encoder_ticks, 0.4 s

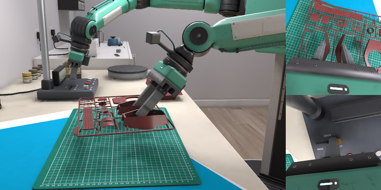R joints 100 62 -122 75 87 -61 61, 663 -592 52, 19 -18 -97, -70 -71 0, 0. L joints 83 2 -97 56 -109 43 -154, 807 -123 84, 51 -39 -76, -60 -80 0, 42. Torso joints 541. Camera 1283 297 293, -73 -63 -26, -65 76 1
3185,2748,661,2901,3039,1358,2741,0,2992,2072,947,2686,809,2532,298,42,541

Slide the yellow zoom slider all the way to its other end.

3250,2769,662,2958,3028,1290,2764,40,2948,2056,933,2643,799,2491,278,37,542
